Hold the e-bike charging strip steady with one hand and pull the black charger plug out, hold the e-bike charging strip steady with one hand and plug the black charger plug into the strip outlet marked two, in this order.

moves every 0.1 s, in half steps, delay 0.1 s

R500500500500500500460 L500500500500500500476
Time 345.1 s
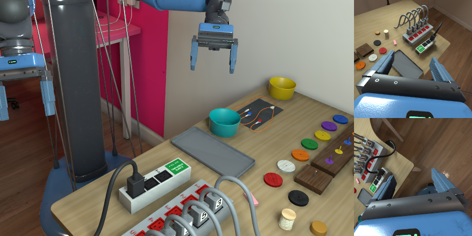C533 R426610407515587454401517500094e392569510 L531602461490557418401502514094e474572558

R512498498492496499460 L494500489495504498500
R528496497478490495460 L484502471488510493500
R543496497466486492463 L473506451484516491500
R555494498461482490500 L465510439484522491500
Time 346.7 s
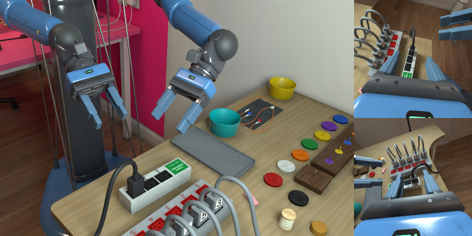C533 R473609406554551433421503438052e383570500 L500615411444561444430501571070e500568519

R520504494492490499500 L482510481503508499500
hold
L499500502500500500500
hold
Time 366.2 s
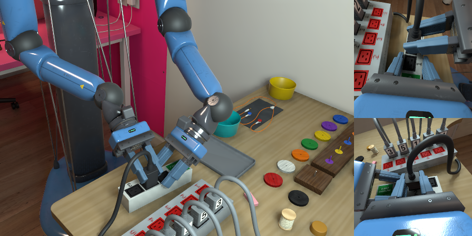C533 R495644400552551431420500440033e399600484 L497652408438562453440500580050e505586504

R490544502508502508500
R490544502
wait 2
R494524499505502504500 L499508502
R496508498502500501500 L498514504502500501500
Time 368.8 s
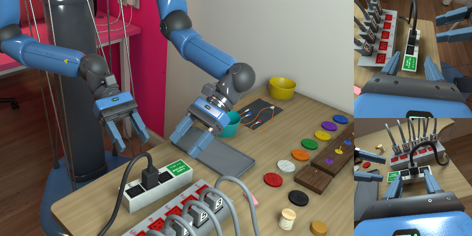C533 R483631416552551431420500440056e381597493 L512635419438562452439500579064e507591515

hold
L500500500
hold
hold
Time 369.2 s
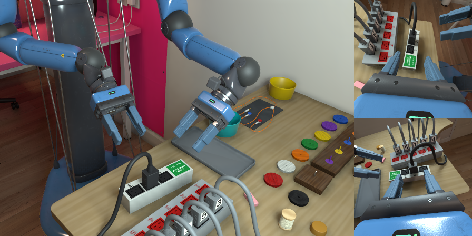C533 R481629418552551431420500440056e379596493 L514633421438562453439500580064e507591516

hold
hold
hold
hold
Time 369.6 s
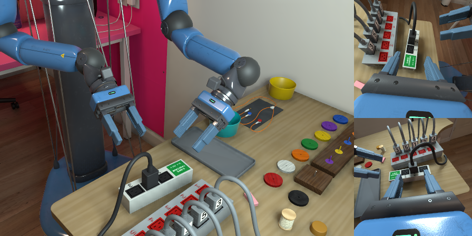C533 R481629418552551431420500440056e379596493 L514633421438562453439500580064e507591516

hold
hold
hold
hold
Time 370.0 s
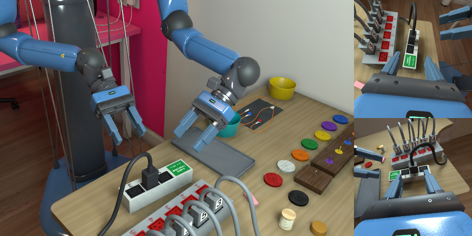C533 R481629418552551431420500440056e379596493 L514633421438562453439500580064e507591516

done
